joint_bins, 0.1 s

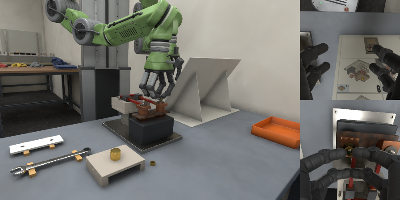R joints -33 -9 57 57 131 132 -124, 441 33 127, 0 0 -100, 31 -95 0, 7, tips 18 -12 130, 18 11 131, -18 6 130, -18 -6 130. L joints -2 -52 44 125 108 162 31, 250 190 168, 0 -1 -100, -20 98 0, 72, tips 18 44 146, 18 -44 147, -18 -44 147, -18 44 147. Torso joints 820. Base. Camera 948 -262 271, -86 45 -25, 46 89 5

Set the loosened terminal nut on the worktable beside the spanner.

129 127 131 125 129 126 106 0 129 128 129 127 128 128 128 128 128 128 128 128 128 128 128 128 128 128 128 147 128 128 128 128 128 128 128 128 128 128 128 128 128 128 128 128
